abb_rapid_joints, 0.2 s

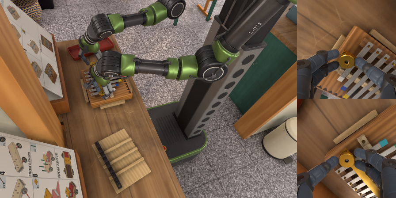R joints -11 3 89 -28 -64 -133, 536 -180 87, -1 1 -100, -86 51 1, 27, tips 0 -22 145, 12 21 147, -12 21 146. L joints -20 10 81 28 -62 133, 534 9 87, 0 1 -100, 50 -87 -1, 26, tips 0 23 145, 12 -21 146, -12 -20 147. Torso joints 814. Base. Camera 618 556 808, -30 -51 -81, -92 37 12
T_ROB_R: MoveAbsJ [-10.9,3.3,89.3,-27.9,-63.8,-132.5], vmax, fine, tool0;
T_ROB_R: g_MoveTo 26.6;
T_ROB_R: Set_thumb [0.0,-22.4,145.2];
T_ROB_R: Set_index [11.5,21.4,146.7];
T_ROB_R: Set_middle [-11.5,21.0,146.2];
T_ROB_L: MoveAbsJ [-20.0,9.8,81.2,27.7,-61.7,132.9], vmax, fine, tool0;
T_ROB_L: g_MoveTo 26.4;
T_ROB_L: Set_thumb [0.0,23.0,145.1];
T_ROB_L: Set_index [11.5,-20.9,146.2];
T_ROB_L: Set_middle [-11.5,-20.3,146.5];
Set_torso [814.4];
Set_base [0.0,0.0,0.0];

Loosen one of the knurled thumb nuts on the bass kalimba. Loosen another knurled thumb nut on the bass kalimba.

T_ROB_R: MoveAbsJ [-13.7,8.3,83.2,-38.6,-81.6,-102.9], vmax, fine, tool0;
T_ROB_R: g_MoveTo 35.2;
T_ROB_R: Set_thumb [0.0,-27.1,145.1];
T_ROB_R: Set_index [11.5,25.3,146.7];
T_ROB_R: Set_middle [-11.5,24.9,146.1];
T_ROB_L: MoveAbsJ [-17.4,14.7,74.6,38.9,-79.0,102.1], vmax, fine, tool0;
T_ROB_L: g_MoveTo 35.6;
T_ROB_L: Set_thumb [0.0,27.9,145.1];
T_ROB_L: Set_index [11.5,-24.6,146.2];
T_ROB_L: Set_middle [-11.5,-25.1,146.5];
Set_base [0.0,-0.2,0.0];
